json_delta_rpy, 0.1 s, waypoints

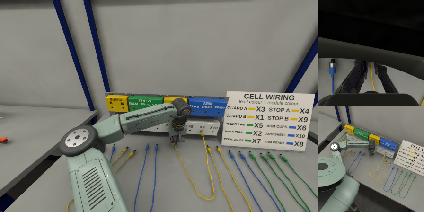R 693 -25 22, 18 4 -98, 21 -98 0, 14. Base. Camera 247 11 480, 88 10 -46, 12 -99 0

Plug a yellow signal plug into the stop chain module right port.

{"arm": {"position": {"x": -14.6, "y": 0.5, "z": 68.2}, "rotation": {"roll": 0.0, "pitch": -0.1, "yaw": 0.0}, "grip": 0.00}, "base": {"forward": -0.3, "left": -0.1, "turn_left": 0.0}}
